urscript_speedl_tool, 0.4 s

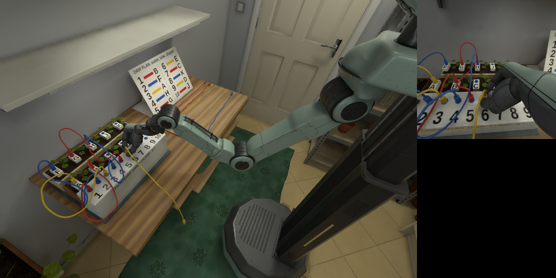R -277 657 540, -36 85 -38, -67 5 74, 2, tips 18 42 149, 22 73 151, 9 54 76, -13 51 67. Base. Camera 1613, 6 72 69, 100 -9 0

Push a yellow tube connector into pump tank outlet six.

speedl(in_tool([0.000, 0.000, 0.000, 0.00, 0.00, 0.00]), a=5)
rq_move(228)
set_thumb([0.002, -0.018, 0.001])
set_index([-0.002, 0.018, -0.001])
set_middle([0.000, -0.003, 0.020])
set_ring([0.000, -0.008, 0.018])
set_base([0.000, 0.000, 0.000])
